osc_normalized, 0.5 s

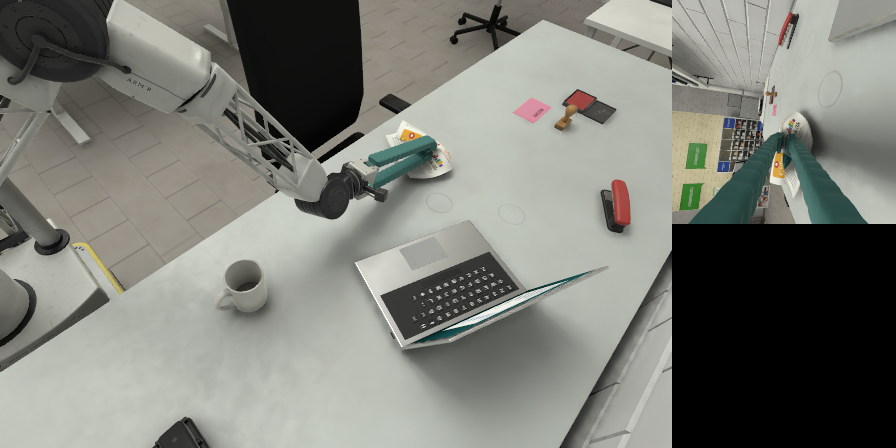R 545 1086 802, 0 97 -26, 0 -26 -97, 6. Camera 943 306 1535, -41 45 -79, 70 71 4

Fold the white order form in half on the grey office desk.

[-0.003, -0.096, 0.396, -0.162, -0.004, 0.011, 0.92]
